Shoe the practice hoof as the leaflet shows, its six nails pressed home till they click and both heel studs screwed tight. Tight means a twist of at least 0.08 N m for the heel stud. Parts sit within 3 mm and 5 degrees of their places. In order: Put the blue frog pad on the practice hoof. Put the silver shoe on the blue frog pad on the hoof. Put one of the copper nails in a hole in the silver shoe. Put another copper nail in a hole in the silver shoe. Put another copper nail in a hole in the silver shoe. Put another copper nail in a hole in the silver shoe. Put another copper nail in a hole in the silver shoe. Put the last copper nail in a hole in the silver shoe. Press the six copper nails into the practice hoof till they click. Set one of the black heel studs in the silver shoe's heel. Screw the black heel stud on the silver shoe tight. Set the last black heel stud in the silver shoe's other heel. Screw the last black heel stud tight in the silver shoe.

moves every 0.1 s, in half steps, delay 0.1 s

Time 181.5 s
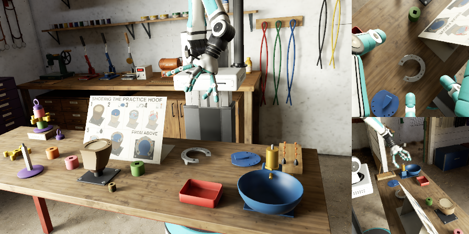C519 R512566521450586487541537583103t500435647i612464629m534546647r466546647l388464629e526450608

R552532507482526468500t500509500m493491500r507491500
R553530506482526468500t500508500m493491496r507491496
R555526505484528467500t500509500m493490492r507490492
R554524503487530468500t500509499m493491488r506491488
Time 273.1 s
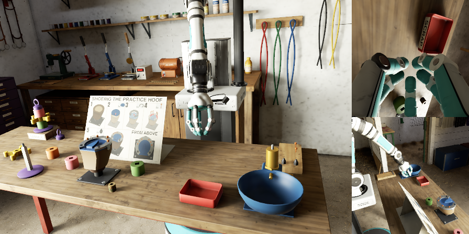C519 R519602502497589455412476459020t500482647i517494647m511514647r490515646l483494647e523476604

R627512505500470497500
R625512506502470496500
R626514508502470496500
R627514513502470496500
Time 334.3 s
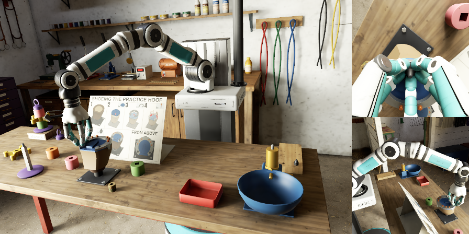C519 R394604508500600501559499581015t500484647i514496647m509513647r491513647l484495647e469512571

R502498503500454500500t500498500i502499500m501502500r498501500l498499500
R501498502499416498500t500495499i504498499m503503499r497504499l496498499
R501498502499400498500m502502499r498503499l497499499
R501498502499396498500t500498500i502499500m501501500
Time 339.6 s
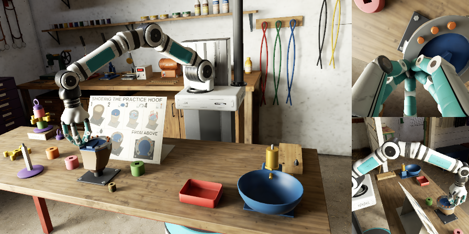C519 R394604508500600501558501418012t500486646i513495646m509512647r491511646l487496646e469512571

R501496502498606501500
R502496503501606502500
R501498502501604502500
R503498500500604500500
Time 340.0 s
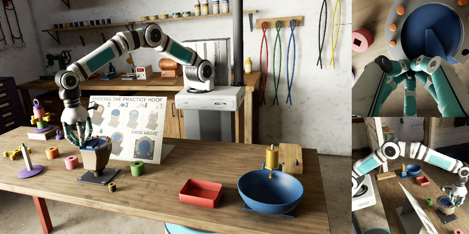C519 R394604508500600501483501402012t500486646i513495646m509512647r491511646l487496646e469512571

R501496502498606501500
R502496503501606502500i489506493r508491493
R502496503501606502500
R501498502500606500500
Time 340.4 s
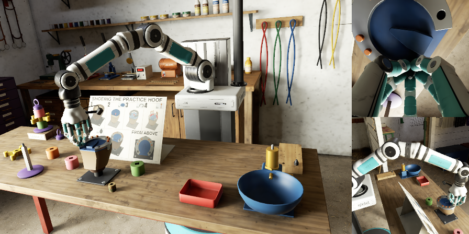C519 R394604508500600502418501443012t500486646i513495646m509512647r491512646l487496646e468512570

R501496502498604501500
R502496503500604503500
R504496502501606502500
R503496500500606500500
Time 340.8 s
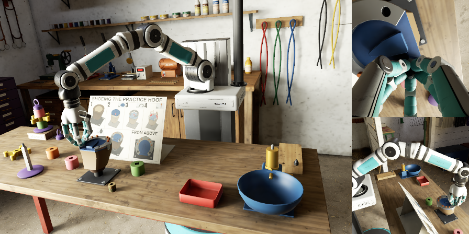C519 R394604508500600501402500519012t500487646i513496646m509512647r492512646l487496646e468512571

R502498503500604500500
R502496503500604500500
R502496503501606502500
R502496503501606502500
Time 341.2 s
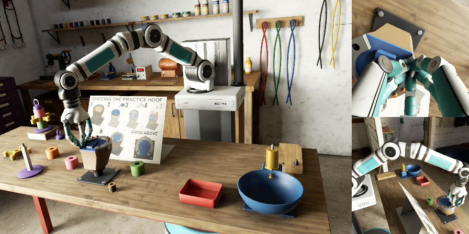C519 R394604508501600501444500583012t500486646i513496646m509512647r492512646l487496646e468512571

R504496502500606503500
R504496502498606501500
R504498502500604500500
R501498502500592500500
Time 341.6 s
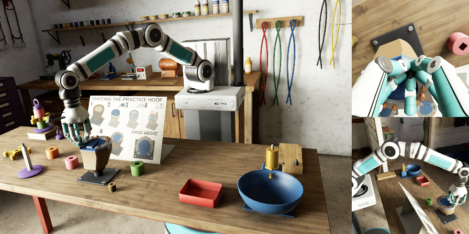C519 R394604508500600500521500598012t500486646i513495646m509512647r492512646l487496646e469511571

R501496502500552500500
R504496502500516500500
hold
hold
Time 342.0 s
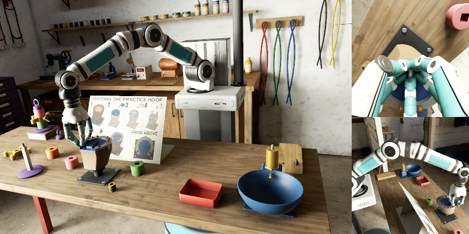C519 R394604508500600500559500580012t500486646i513496646m509512647r492512646l487496646e468512571

Rt500505497i493504495m494492495r505494496l507502496
Rt500501499i498501499m499498499r501499499l502501499
R501496502500498500500t500499500i501500500m500501500r500501500l499500500
Rm500501500r500501500
Rm500501500r500501500l499500500
R501498502500492500500t500499500i501500500r500501500
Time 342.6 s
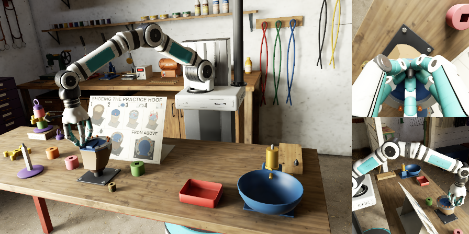C519 R394604508500600500559500581016t500485647i515495647m510513648r490513647l485495647e468512571

R501498502500454500500t500496499i503499499m502503499r498503499l497499499
R504498502500416500500i504499499
R503498500500400500500t500497500i503499500l497499500
R501498502498396501500
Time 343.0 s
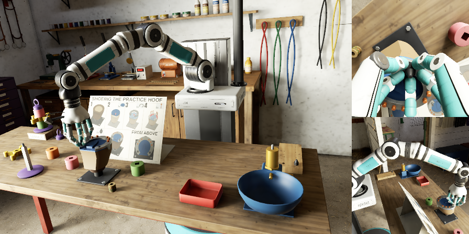C519 R394604508500600500520499598022t500481646i518494646m511515646r489515646l483494646e468512571

R501498502498394501500r500500501
R501498502500394500500
R501498502500396500500
R501498502500396500500
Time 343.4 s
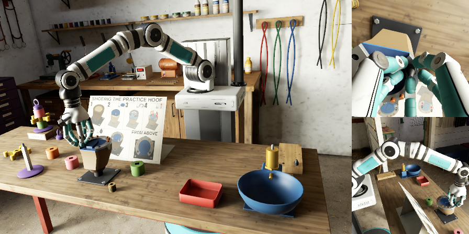C519 R394604508500600500444500583024t500480646i519494646m512516647r489516647l482494646e469511571

R502498503500396500500
R502498503500394500500
R501498502500394500500
R501498502500396500500
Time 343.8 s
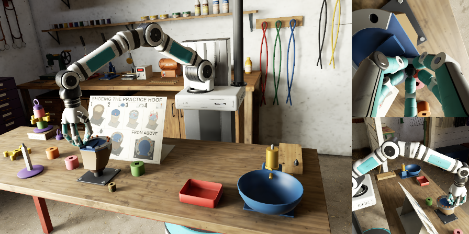C519 R394604508500600500402500519023t500480646i519494646m512516647r489516647l482494646e469511571

R501498502500396500500
R501498502500396500500
R501498502500394500500
R503498500500394500500
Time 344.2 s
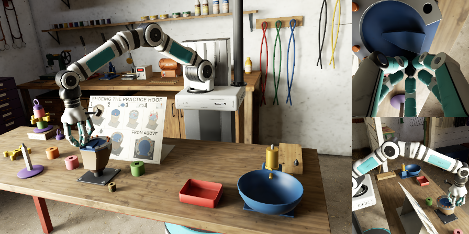C519 R394604508500600500417500444023t500480646i519494646m512516647r489516647l482494646e469511571

R501498502500396500500
R501498502500396500500
R501498502500396500500
R503498500500394500500
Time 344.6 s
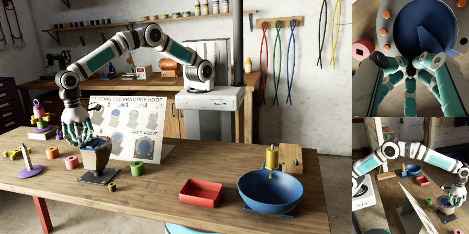C519 R394604508500600500482500402023t500480646i519494646m512516647r489516647l482494646e468512571

R501498502500394500500
R501496502500396500500
R501496502500396500500
R504498502500396500500
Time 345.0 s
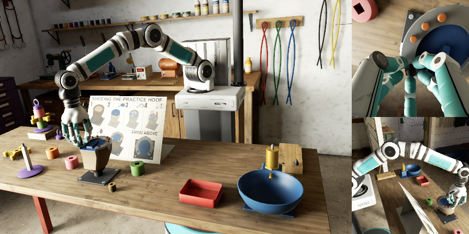C519 R394604508501600500557500418023t500480646i519494646m512516647r489516647l482494646e468512571

R502498503500394500500
R501498502500402500500
R501498502500440500500
R503498500500478500500
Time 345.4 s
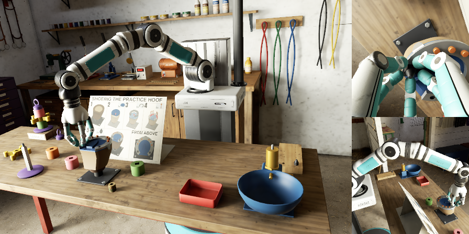C519 R394604508501600501597500477023t500480646i519494646m512516647r489516647l482494646e468512571

hold
Rt500501500i499501500m499499500r501498500l501500500
Rt500505500i496502500m497496500r503496500l504501500
Rr503496500
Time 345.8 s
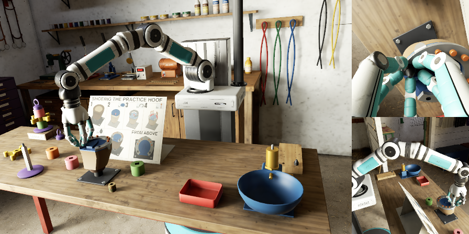C519 R394604508501600501598500481022t500481646i518494646m511516647r489515647l482494646e468512571

Rt500505500i495501500m497496500r503495500l504502500
Rt500501500i495501500m497496500r503495500l504502500
Rt500499500i500500499m500499500r501499499l504502500
R501498502t500503498i496501497m498496497r503496497l503501498
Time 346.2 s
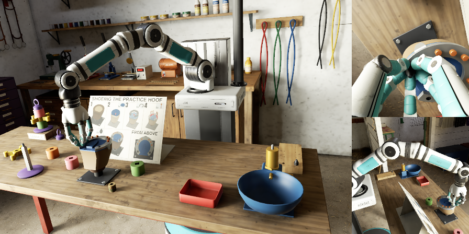C519 R394604508500600501598500481014t500484647i515495648m509513648r491512648l486495647e468512571

Rt500508496i490503494m494492494r507491494l508502495
Rt500511495i485505492m491488492r509487491l512504492
hold
R501496502498508501500
R501496502498544501500r509488491l512504493
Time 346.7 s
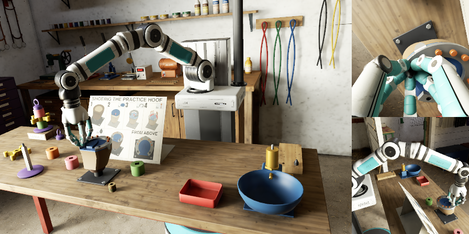C519 R394604508501600501598500481012t500486646i514496646m508512646r492511647l487496646e468512571

R501496502500584500500m492488492
R501498502500602500500t500510494i485505491m492487491r510487490l513504492
R501498502500604500500
R502496503500606500500
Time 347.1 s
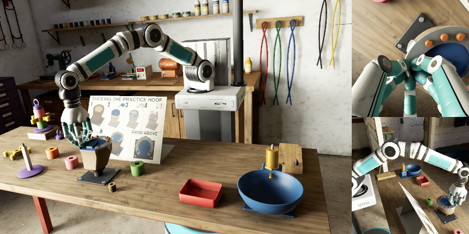C519 R394604508500600500576500435011t500486646i514495646m508512646r492511647l487496646e468512571

R502496503500606500500
R502496503500604500500
R502496503500604500500
R502498503500606500500
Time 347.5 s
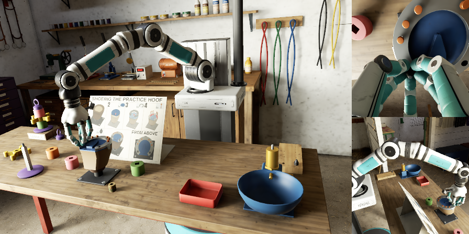C519 R394604508500600500507500400011t500486646i514495646m508511646r492511647l487496646e468512571

R501498502500606500500
R503496500500606500500
R504496502500606500500
R502496503500606500500
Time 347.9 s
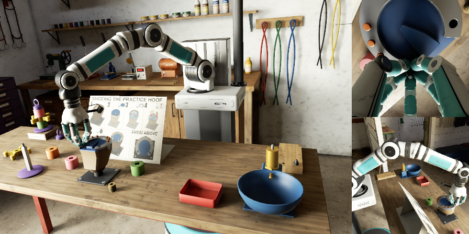C519 R394604508500600500433500425011t500486646i514495646m508511646r492511647l487496646e468512571

R501496502500606500500
R501496502500604500500
R503496500500604500500t500511494i484506490r509486490
R503496500500606500500
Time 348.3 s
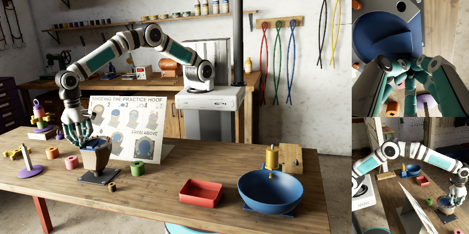C519 R394605508500600500400500495011t500486646i514495646m508511646r492511647l487496646e469511571

R503496500500606500500
R501496502500606500500
R501496502500606500500
R501496502500606500500l512505493
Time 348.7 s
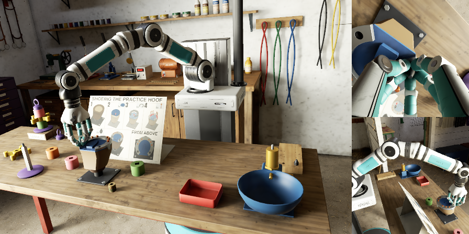C519 R394605508500600500427500568011t500486646i514495646m508511646r492510647l487496646e469512571

R501496502500604500500
R501496502501604502500
R503496500501606502500
R503496500500606500500i485507490m490488491l512501493
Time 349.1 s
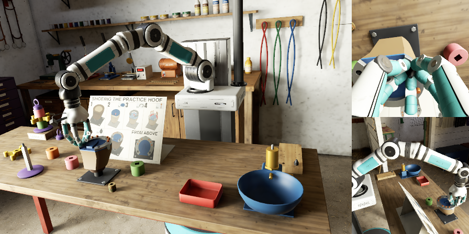C519 R394605508500600500497500600011t500486646i514495646m509511646r493511647l487498646e469512571

R504496502500598500500i485509490m488489491r506484490l512499494
R502496503500562500500t500508496i492508495m490496495r501486494l509494496
Ri492509494m489498495r500485493l511492495
R503496500500504500500t500510494i490510493m488497494r500484492l513491494
